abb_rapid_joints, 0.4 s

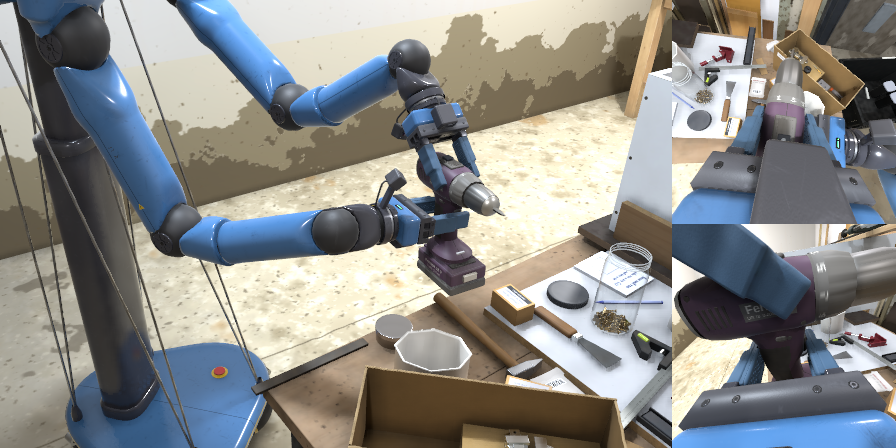R joints 9 19 91 67 -54 118, 712 -144 276, 77 64 -9, 64 -77 4, 56. L joints -25 49 77 19 -81 -20, 714 -154 349, 48 -57 -67, -76 -65 0, 56. Torso joints 688. Camera 759 -1158 862, -21 83 -52, 97 24 0
T_ROB_R: MoveAbsJ [8.6,19.0,91.3,67.2,-53.8,117.6], vmax, fine, tool0;
T_ROB_R: g_MoveTo 55.6;
T_ROB_L: MoveAbsJ [-24.8,49.3,76.6,18.6,-81.1,-20.2], vmax, fine, tool0;
T_ROB_L: g_MoveTo 55.8;
Set_torso [688.5];

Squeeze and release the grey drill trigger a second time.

T_ROB_R: MoveAbsJ [8.7,18.9,91.7,67.1,-54.1,117.8], vmax, fine, tool0;
T_ROB_R: g_MoveTo 46.0;
T_ROB_L: MoveAbsJ [-24.8,48.9,77.9,18.7,-81.6,-20.0], vmax, fine, tool0;
T_ROB_L: g_MoveTo 45.8;
